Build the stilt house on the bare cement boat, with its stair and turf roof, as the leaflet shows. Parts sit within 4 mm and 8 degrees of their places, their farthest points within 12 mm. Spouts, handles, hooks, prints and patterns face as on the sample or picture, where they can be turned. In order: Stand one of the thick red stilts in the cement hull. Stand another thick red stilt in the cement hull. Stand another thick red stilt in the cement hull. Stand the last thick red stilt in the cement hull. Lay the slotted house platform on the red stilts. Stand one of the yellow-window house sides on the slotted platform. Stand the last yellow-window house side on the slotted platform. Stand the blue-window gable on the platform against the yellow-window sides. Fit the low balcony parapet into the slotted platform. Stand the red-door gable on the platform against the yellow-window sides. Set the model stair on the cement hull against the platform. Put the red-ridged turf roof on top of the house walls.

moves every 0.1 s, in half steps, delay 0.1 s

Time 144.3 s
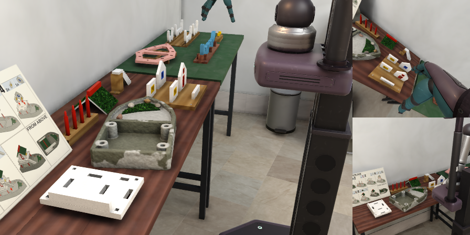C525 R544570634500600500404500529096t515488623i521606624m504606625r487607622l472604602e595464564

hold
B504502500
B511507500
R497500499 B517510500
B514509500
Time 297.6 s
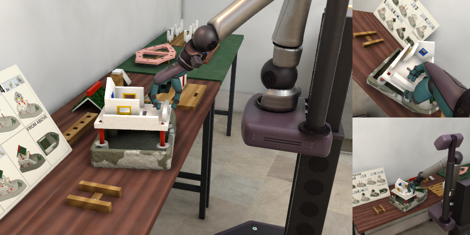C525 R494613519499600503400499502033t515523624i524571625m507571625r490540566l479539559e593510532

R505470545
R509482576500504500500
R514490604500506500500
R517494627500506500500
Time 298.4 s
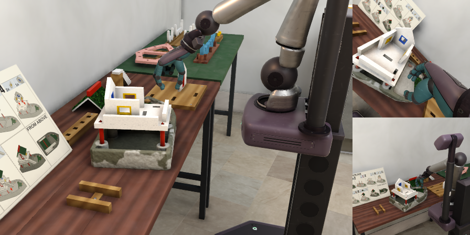C525 R497609551499600502400499508034t515522624i524571625m507571625r490540566l479539559e598510534

R519504654500508500500
R519504654500508500500
R518504657502508499500
R520506656502508499500
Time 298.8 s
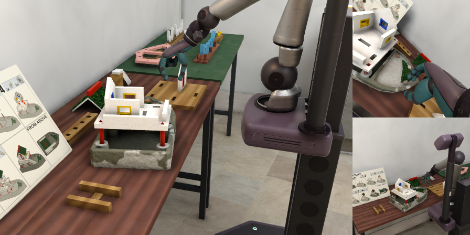C525 R500610575499600501401499512034t515522624i524571625m507571625r490540566l479539559e591509537

R519506654502508499500
R519508654500508500500
R518508652500508500500
R518508652500508500500
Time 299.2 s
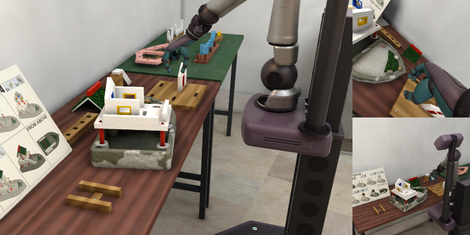C525 R503611599500600501401500516034t515522624i524571625m507571625r490540566l479539559e579509543

R518508652500508500500
R521508653500508500500
R520510651500508500500
R519510650500508500500
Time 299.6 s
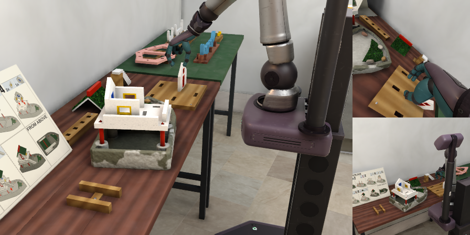C525 R505612623500600500402500521034t515522624i524571625m507571625r490540566l479539559e566512555

R518512646501508502500
R518512635
R516514621500506500500
R514516598500506500500
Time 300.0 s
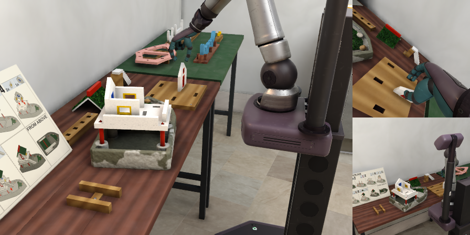C525 R508614645500600500403500524034t515522624i524571625m507571625r490540566l479539559e558519569

R511518575
R508512546
hold
hold
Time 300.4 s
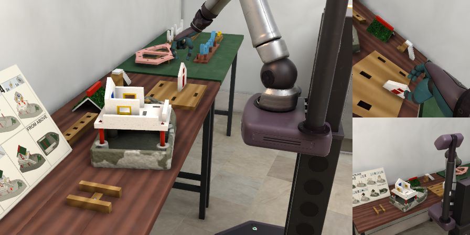C525 R509617655500600499403500526034t515522624i524571625m507571625r490540566l479539559e556523576

hold
R502500499
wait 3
R502498495
hold
hold
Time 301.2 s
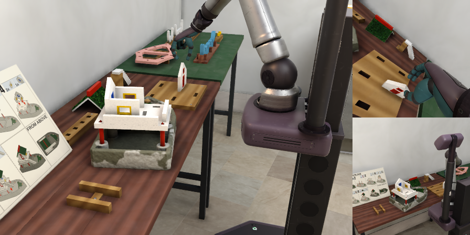C525 R509617655500600500403500526034t515522624i524571625m507571625r490540566l479539559e556523577

hold
R501498497
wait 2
R503518497t500506500i500496500m500495500
R504538499
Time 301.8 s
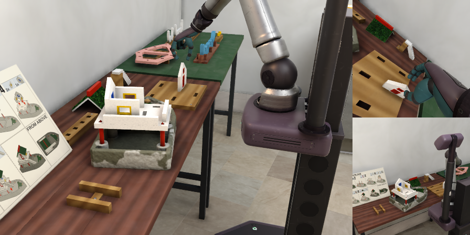C525 R509617655500600500403500526032t515523624i524570625m507570625r490540566l479539559e556523576

R506552498i500496500m500495500
R504550500i500499500m500499500
R504536499t500507499i499497500m499497499r500500499l500500499
Rt500502500i500499500m500498500r500500499l500501500
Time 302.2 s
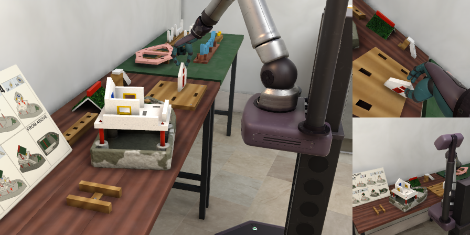C525 R509625655500600500403500526022t515529624i524566625m506566625r490540566l479539559e555525580

Rt500507498i499496499m500496499r500500498l500500499
Rt500503500i500496500m500496500r500500501l500500501
Rm500496500r500500501
Ri501497501m500496501
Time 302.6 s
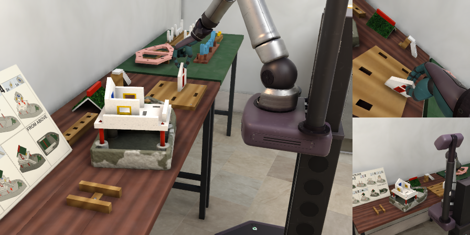C525 R509626655500600500403500526012t515534624i523562625m506561625r490540566l479539560e555525580

Rt500502500i500496500m500496500
Rt500503500i500495500m500495500
Rt500498500i500494500m500501500
Rt500503499i500499499m500499499
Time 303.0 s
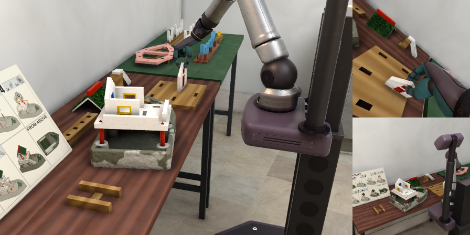C525 R509626655500600500403500526010t515533625i524558626m506558626r490540566l479539560e555525580

Rt501510497i499497498m500496498r500500498l500500498
Rt502516495i499496498m499493497r500500497l501500497
Rt502515495i499494498m499493497r500500497
Ri499493498m499492497r500500497l501501497
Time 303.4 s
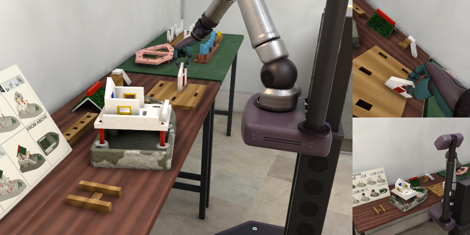C525 R509626655500600500403500526007t515536624i524559625m506558625r490540563l479539557e555525580

Rr500500497
Rr500500497l500500498
Rt501514495r500500497l500500498
hold
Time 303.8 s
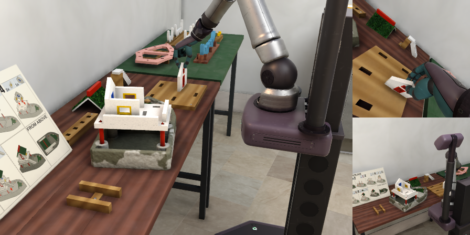C525 R509626655500600500403500526007t516536624i524558625m506558625r490540559l479540554e555525580

Ri498493497r500501497l500501498
hold
R502496499
R502484499r499501499l500501498
R501468497
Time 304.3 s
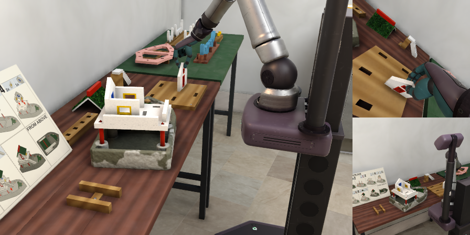C525 R509626655500600500403500526007t515536624i523558625m506557625r490541557l479541552e555525580

R499452487
R498440473i499493498r500501499
R491434445500498500500
R485432420500496500500
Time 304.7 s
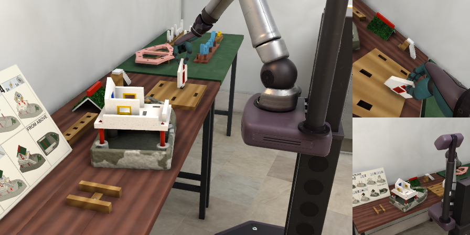C525 R509619653500600500403500526007t515536624i523558625m506557625r490542556l478542551e557521574

R479434394500494500500
R477438378500494500500
R474442366500494500500
R474448362500494500500
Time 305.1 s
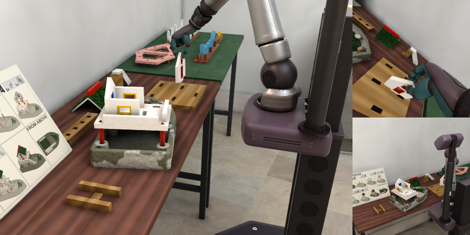C525 R505608637500600500403500524007t515536624i523558625m506558625r490542556l478542551e564514560

R473452358500494500500t500513495r500501500
R473456358500494500500
R473458358500492500500
R475460357
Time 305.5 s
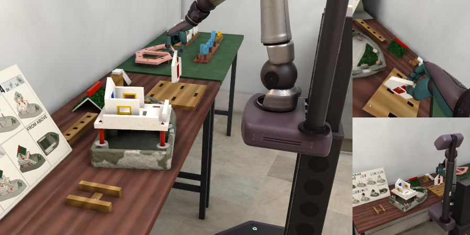C525 R501601614500600501402500520007t515536624i523558625m506558625r490543556l478542551e575510546

R472460356498492501500
R472462356498494501500
R472464356500492500500
R472466356500492500500
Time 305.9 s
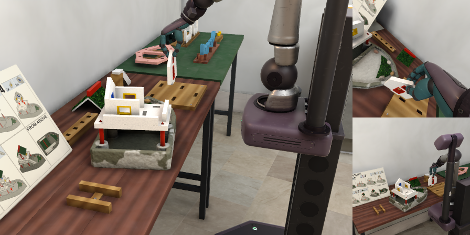C525 R496595592500600500401500517007t515536623i523558625m506558625r490543556l478542551e588509538

R472466356
R472468356498494501500
R474470360498494501500
R473474364498494501500
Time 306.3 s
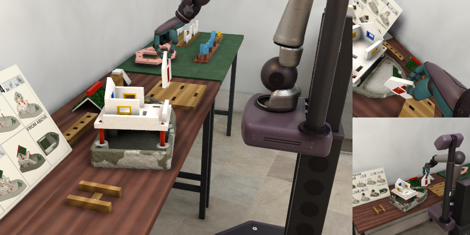C525 R491590569500600501401500513007t515536623i523558625m506558625r490543556l478542551e597510535

R476476372500494500500
R477478378500494500500
R476482380500494500500
R476486382498494501500
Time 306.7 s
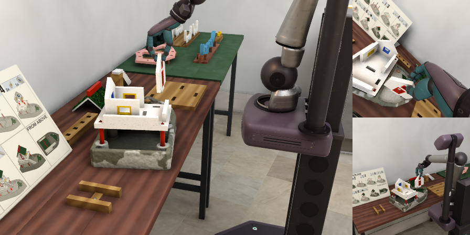C525 R487586548500600501400500509007t515536623i523558625m506558625r490543556l478542551e599510535

R477492384
R479496390498496501500
R480506398498496501500
R484514412498496501500
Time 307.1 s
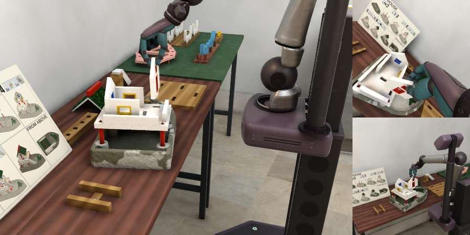C525 R483585530500600501400500507007t515536623i523558625m506558625r490543556l478542551e596510537

R488524434498496501500
R493528455
R497524477
hold
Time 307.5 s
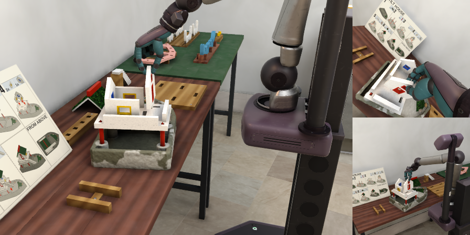C525 R481589519500600500400500505007t515536623i523558625m506558625r490543556l478542551e591509538

hold
hold
hold
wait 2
R501498504
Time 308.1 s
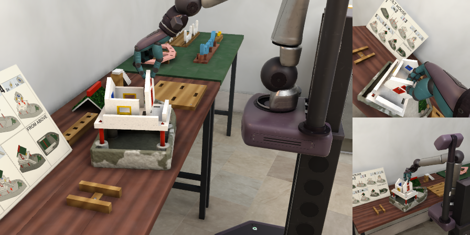C525 R481590519500600500400500505007t515536623i523558625m506558625r490543556l478542551e591509538

R500498506
hold
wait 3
R501500502t500513496m500492496
R498500501501498502500
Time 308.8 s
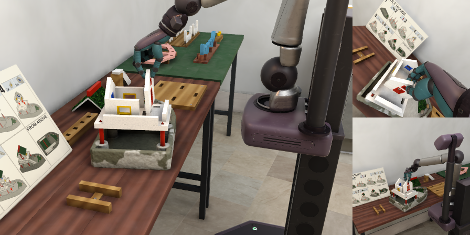C525 R481590519500600500400500505007t515536623i523558625m506558625r490543556l478542551e591509538

R494502502
R492502501501498504500
R490502502501498504500
R490502502501498504500
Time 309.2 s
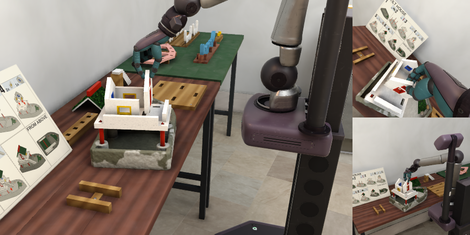C525 R480590519498600500400498504007t514535624i523558625m506557625r490543556l478542551e590509538

R490504502501498504500
R490504502501498504500
R493504503
R496508501
